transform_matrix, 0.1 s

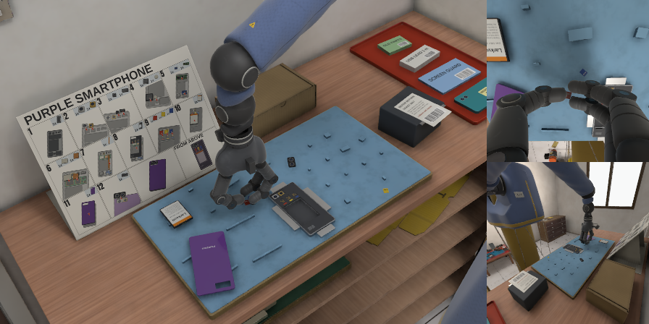R 689 82 55, 0 1 -100, -20 -98 -1, 2, tips 0 -13 158, 15 9 159, -15 13 160. Camera -46 645 1034, 58 -45 -68, -67 -74 -8
matrix: 0.981 -0.196 0.002 0.689 -0.196 -0.981 0.007 0.082 0.001 -0.007 -1.000 0.055; gripper: 0.002; thumb: 0.000 -0.013 0.158; index: 0.015 0.009 0.159; middle: -0.015 0.013 0.160

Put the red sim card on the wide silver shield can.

matrix: 0.998 -0.057 0.000 0.670 -0.057 -0.998 0.009 0.045 0.000 -0.009 -1.000 0.056; gripper: 0.000; thumb: 0.000 -0.012 0.157; middle: -0.015 0.010 0.159
